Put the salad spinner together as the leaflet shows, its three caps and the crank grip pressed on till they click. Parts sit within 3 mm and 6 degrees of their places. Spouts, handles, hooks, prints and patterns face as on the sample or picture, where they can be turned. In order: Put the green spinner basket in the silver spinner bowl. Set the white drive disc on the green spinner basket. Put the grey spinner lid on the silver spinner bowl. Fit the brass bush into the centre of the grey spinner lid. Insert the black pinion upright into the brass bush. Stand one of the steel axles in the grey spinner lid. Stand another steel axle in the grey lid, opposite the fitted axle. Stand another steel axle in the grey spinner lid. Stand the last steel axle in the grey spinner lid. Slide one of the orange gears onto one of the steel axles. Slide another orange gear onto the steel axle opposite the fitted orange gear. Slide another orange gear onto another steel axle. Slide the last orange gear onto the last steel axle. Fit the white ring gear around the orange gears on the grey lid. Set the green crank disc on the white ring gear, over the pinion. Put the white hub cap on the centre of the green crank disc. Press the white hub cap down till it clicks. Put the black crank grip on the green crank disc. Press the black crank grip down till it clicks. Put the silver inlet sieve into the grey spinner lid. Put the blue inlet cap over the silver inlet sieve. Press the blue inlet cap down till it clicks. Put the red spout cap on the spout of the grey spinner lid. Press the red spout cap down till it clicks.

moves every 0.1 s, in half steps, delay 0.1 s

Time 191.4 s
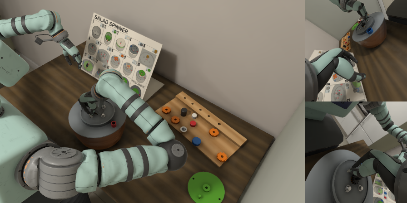C548 R449683397499600500408499539000t513534603i513547605m505537558e521665342 L423680460500600500412500548024t513486604i513436605m506464562e333649462

R498500499
R500502497t500501500
R500504497
hold
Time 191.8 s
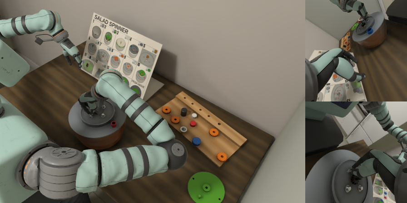C548 R449683397500600500408499539000t513534604i514547605m505537558e520665342 L423680460500600500412500548024t513486604i513436605m506464562e333649462

R501504496
R501502496
R498500499
hold
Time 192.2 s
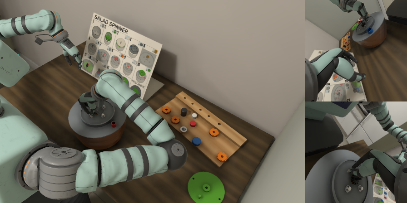C548 R449683397500600500408499539000t513534604i514547605m505537558e520665342 L423680460500600500412500548024t513486604i513436605m506464562e333649462

R500502497
hold
R500504497
hold
R501500498
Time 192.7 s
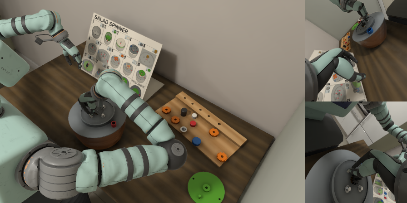C548 R449684397500600500408499539000t513533604i514547605m505537558e520665343 L423680460500600500412500548024t513486604i513436605m506464562e333649462

hold
R501502498
R500504497
hold
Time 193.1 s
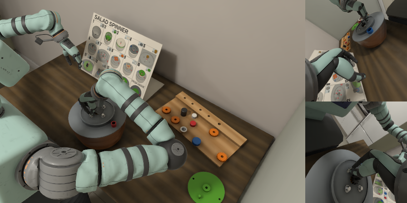C548 R449684397500600500408499539000t513534604i514547605m505537558e520665343 L423680460500600500412500548024t513486604i513436605m506464562e333649462

hold
R503502497
R503500500
hold
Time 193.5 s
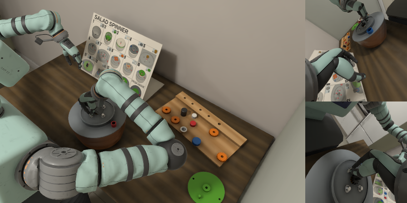C548 R449684397500600500408500539000t513534604i514547605m505537558e520665343 L423680460500600500412500548024t513486604i513436605m506464562e333649462

R500502497
R500504497
hold
R500504497
